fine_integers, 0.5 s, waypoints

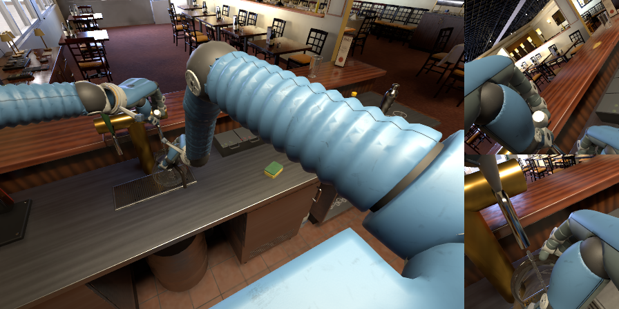R 924 -115 166, 46 56 -69, 77 -64 0, 96, tips 26 12 198, 37 133 200, 7 135 200, -22 134 194. L 896 -111 411, 37 -24 -90, -68 59 -43, 17, tips 27 -51 198, 37 -93 200, 7 -94 199, -22 -89 194. Camera 104 -38 849, 67 -34 -66, -45 -89 0
92370,-11477,16631,-23692,-11081,-10158,9643,2648,1163,19795,3665,13303,20000,681,13490,19967,-2197,13424,19386,89564,-11122,41078,-12003,25802,-5545,1750,2700,-5052,19818,3720,-9340,19978,716,-9443,19890,-2181,-8874,19381

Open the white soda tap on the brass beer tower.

92362,-11466,16715,-23689,-11081,-10152,8130,2702,2161,19797,3651,12737,19982,627,13196,19925,-2172,13338,19380,89393,-11160,40908,-12033,25898,-5475,216,2706,-5987,19589,3716,-8898,19807,706,-9230,19874,-2184,-8935,19382
